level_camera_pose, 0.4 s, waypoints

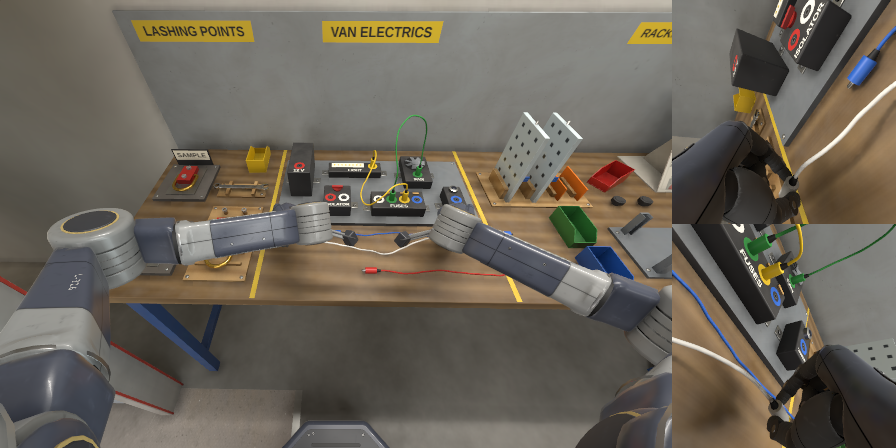R 295 550 439, 48 87 5, 6 -8 99, 4, tips 15 33 123, 16 60 124, 6 43 66, -10 41 58, -21 40 53. L -128 554 439, -47 88 1, 2 2 -100, 4, tips 15 -33 123, 16 -60 125, 7 -43 66, -10 -40 59, -21 -40 53. Base. Head 0 49. Camera 612, 0 75 66, 100 0 0
R574638360548587505506492599004t500500500i500500500m500500500r500500500l500500500 L468638360453588501502502400004t500500500i500500500m500500500r500500500l500500500 B500500500 E500500

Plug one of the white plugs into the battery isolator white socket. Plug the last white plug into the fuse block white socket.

R569626361525596511519484597000t500504499i501495499m500501498r499501498l500501499 L471629362478598503504504400000t501494499i501505499m500499498r500499499l500499498
